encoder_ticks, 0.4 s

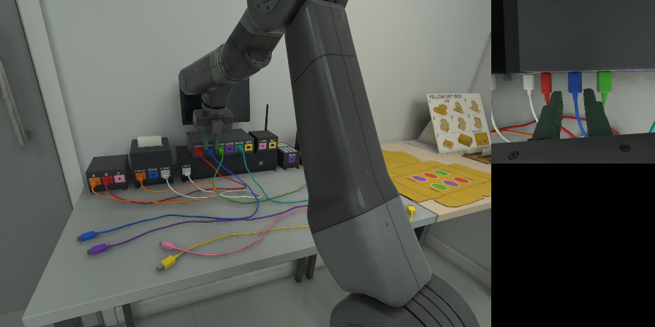R joints -16 38 66 -4 56 12, 698 96 935, 34 3 -94, 9 -100 0, 22. Torso joints 330. Base. Camera -60 241 1195, 87 -31 -39, -32 -95 3
1870,2482,2801,1999,2688,2188,22,330,0,0,2048

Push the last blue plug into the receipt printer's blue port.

1834,2428,2846,2063,2691,2002,28,330,0,0,2048
